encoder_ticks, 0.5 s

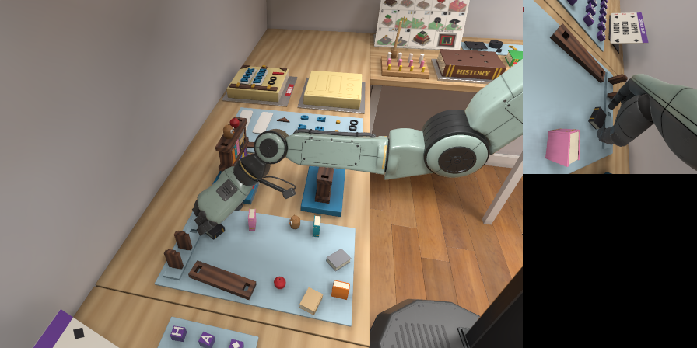R joints 10 26 60 29 -49 -83, 773 -55 48, 37 -28 -88, 62 78 1, 31, tips 20 22 149, 19 91 150, 8 52 89, -13 48 79. Torso joints 799. Camera 582 487 690, 9 -75 -66, -100 -9 -3
2164,2349,2730,2377,1494,1103,31,20,22,149,19,91,150,8,52,89,-13,48,79,799

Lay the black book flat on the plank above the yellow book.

2166,2359,2677,2402,1528,1065,31,19,21,149,19,91,150,8,52,89,-13,49,79,799
